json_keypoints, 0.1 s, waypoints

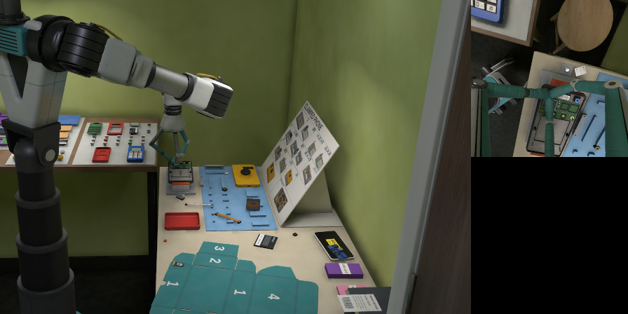R 532 -51 824, 1 0 -100, 43 -90 0, 0, tips 0 -6 168, 6 3 168, -5 3 168. Base. Camera -912 -1261 1677, 77 50 -39, 56 -82 4
{"arm": {"points": [531.2, -51.1, 943.6, 527.6, -41.5, 823.6, 536.1, -59.6, 823.5], "thumb": [0.0, -5.5, 167.6], "index": [5.8, 3.4, 168.0], "middle": [-5.1, 3.0, 168.0]}, "base": [0.0, 0.0, 0.000]}

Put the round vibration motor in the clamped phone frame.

{"arm": {"points": [532.9, -52.5, 943.0, 528.8, -42.4, 823.0, 537.3, -60.5, 822.9], "thumb": [0.0, -5.0, 167.7], "index": [4.0, 2.0, 167.4], "middle": [-2.3, 1.2, 166.6]}, "base": [0.1, 0.3, 0.000]}
